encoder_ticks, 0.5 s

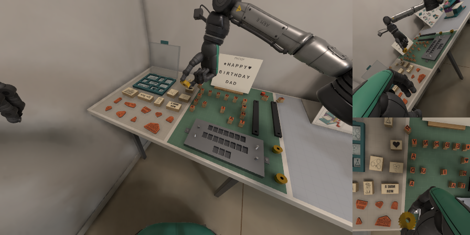R joints 108 25 -74 68 -79 102 -73, 582 -40 171, -37 69 -62, 31 -53 -79, 19, tips 14 21 125, 15 66 126, 6 45 63, -10 43 56, -22 41 51. L joints 147 110 -91 130 127 -87 -21, 329 304 242, 8 -13 -99, -58 80 -15, 33, tips 16 -23 124, 23 -71 126, 6 -70 125, -10 -40 66, -21 -39 60. Torso joints 150. Base. Head 0 32. Camera 199 1 387, 69 0 -72, 0 -100 0
3275,2334,1203,2822,1147,3207,1220,19,14,21,125,15,66,126,6,45,63,-10,43,56,-22,41,51,3720,3299,1018,3530,3493,1056,1809,33,16,-23,124,23,-71,126,6,-70,125,-10,-40,66,-21,-39,60,150,0,0,2048,2047,2408

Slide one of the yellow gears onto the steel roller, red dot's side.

3274,2337,1205,2824,1149,3205,1219,4,15,31,123,16,56,124,6,44,63,-10,43,56,-21,41,51,3721,3298,1020,3531,3493,1056,1811,33,15,-23,125,24,-71,126,6,-70,126,-10,-40,66,-21,-39,60,150,25,-74,1872,2048,2408
